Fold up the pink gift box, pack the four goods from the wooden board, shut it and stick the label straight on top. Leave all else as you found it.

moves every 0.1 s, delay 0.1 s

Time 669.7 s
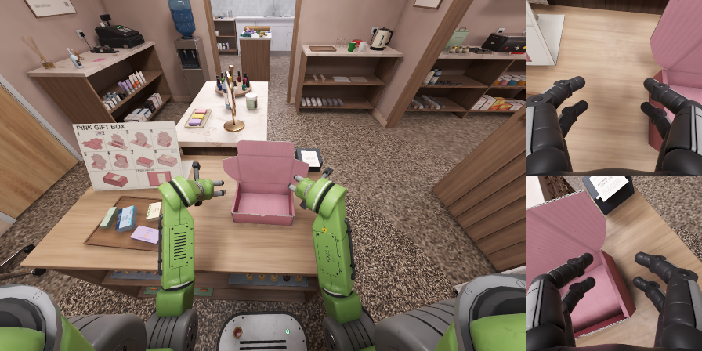C547 R534627351504575567578539451052t519466647i518534646m482534646r482465647e543631251 L441634359500574567600497503075t519545647i518455647m482455647r482546647e445630253

R520489481489532527500 L449504494490494497500
R518491483489531524500 L448503494490494498500
R516492485491528520500 L448503494490494498500
R512494489493521514500 L449504494490494498500
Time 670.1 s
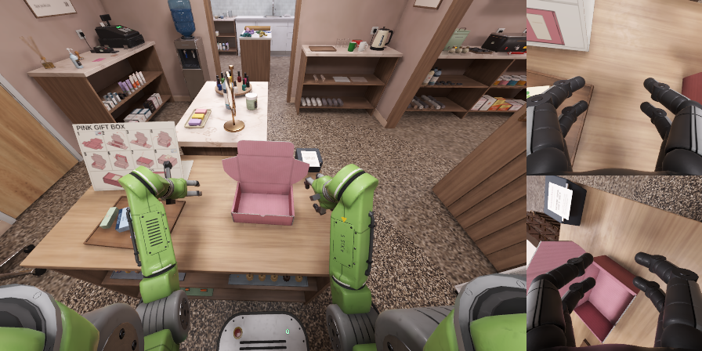C547 R543623343501584554528551419052t519466647i518534646m482534646r482465647e544625255 L418636357499583556599494512075t519545647i518455647m482455647r482546647e440625260

R508496492495513508500 L448504494490494498500
R504498496497506504500 L448504494490494498500
L449503495491493499500
L449503495491493499500
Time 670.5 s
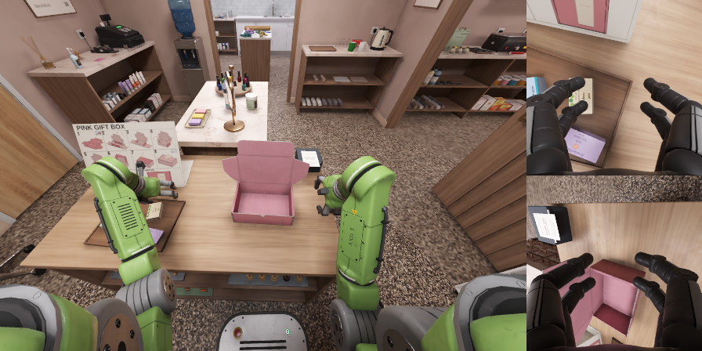C547 R546622339499588548502548412052t519466647i518534646m482534646r482465647e545622256 L395638354498590543597492521075t519545647i518455647m482455647r482546647e430618269

L449503494491494499500
L449503494491494500500
L449503494491493500500
L449503494490493500500
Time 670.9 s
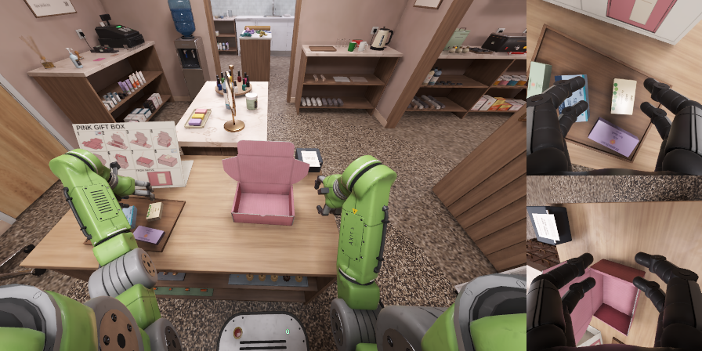C547 R547622339499588547502547412052t519466647i518534646m482534646r482465647e545621256 L373640352497596529595493531075t519545647i518455647m482455647r482546647e418610277

L450503495491494500500
L453503495492494501500
L459503496493494501500
L470501497495496501500
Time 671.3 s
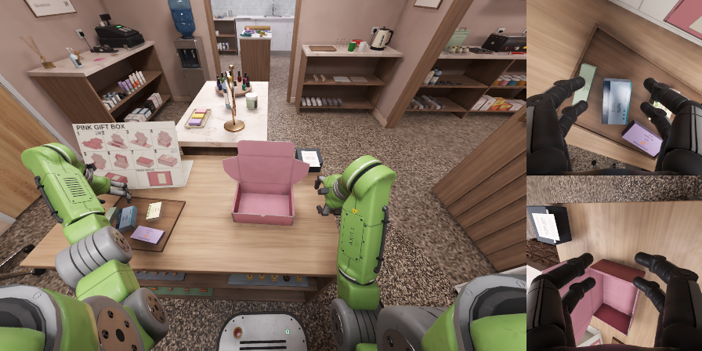C547 R547622339499588547502547412052t519466647i518534646m482534646r482465647e545621255 L351642349497599515591497541075t519545647i518455647m482455647r482546647e405600286

L482500498497498502500
L492500498499499502500
hold
hold
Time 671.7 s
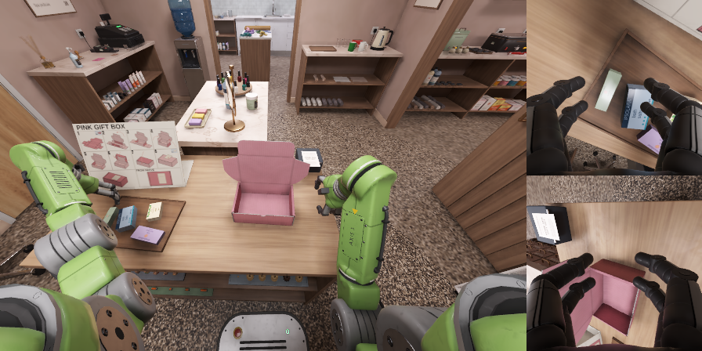C547 R547622339499588547502547412052t519466647i518534646m482534646r482465647e546621255 L342642348496600509590500544075t519545647i518455647m482455647r482546647e398595289

R501499499
hold
hold
hold
